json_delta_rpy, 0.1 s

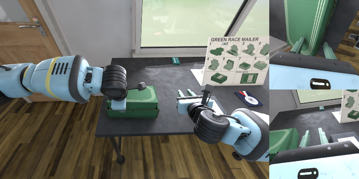R 535 -226 145, 94 -6 -34, -1 -99 14, 30. L 503 54 111, 35 -2 -94, -94 0 -35, 65. Base. Head 0 46. Camera 203 0 509, 70 0 -72, 0 -100 0

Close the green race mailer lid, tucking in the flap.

{"left": {"position": {"x": -1.9, "y": -0.1, "z": 1.7}, "rotation": {"roll": 0.2, "pitch": 5.2, "yaw": -0.2}, "grip": 0.77}}
